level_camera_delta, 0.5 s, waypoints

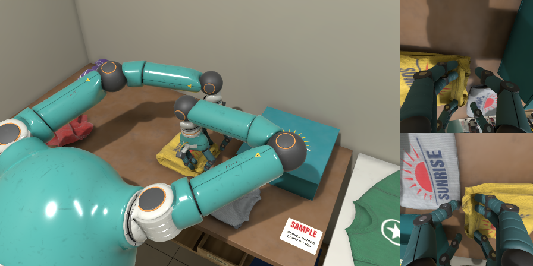R 0 851 774, 15 99 0, -87 13 48, 30, tips 0 -24 146, 12 23 147, -12 23 146. L 54 853 869, 8 99 -12, 87 -13 -48, 31, tips 0 24 146, 12 -23 147, -12 -23 147. Base. Camera 897, 0 68 74, 100 0 0

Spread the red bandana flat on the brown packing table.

R522497488499500500499t500500499i500501500m500500500 L523496488499500500499t500500500i500500500m500500500 B500500500
